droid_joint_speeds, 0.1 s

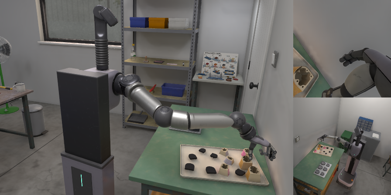R joints 114 129 82 62 59 50 -169, 58 -791 950, -5 -15 -99, 28 -95 13, 66, tips 13 0 105, 20 78 105, 5 79 105, -9 34 55. Torso joints 799. Base. Camera -926 -713 1505, 86 40 -33, 43 -90 2

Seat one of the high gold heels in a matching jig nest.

[0.00, -0.01, -0.01, -0.01, 0.01, -0.01, 0.00, 0.18, 0.000, 0.000, 0.000, 0.000, 0.000, 0.000, 0.000, 0.000, 0.000, 0.000, 0.000, 0.000, 0.000, 0.000, 0.000, 0.00]
